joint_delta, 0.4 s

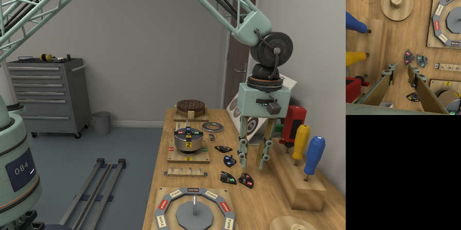R joints 4 52 79 0 49 90, 953 -59 43, 0 0 -100, -100 6 0, 36. Torso joints 153. Camera 730 -645 432, -4 93 -38, 100 5 0

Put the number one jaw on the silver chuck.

R521483540500478466500
